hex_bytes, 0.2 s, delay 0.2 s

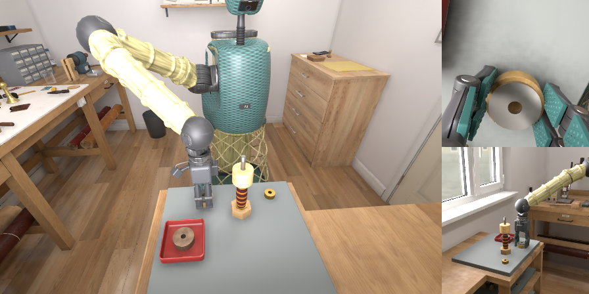R -65 503 461, 1 100 -2, -10 2 99, 51. Camera 549, -1 56 83, 100 2 0

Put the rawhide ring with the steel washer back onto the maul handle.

7FB8015F0800800800A1C
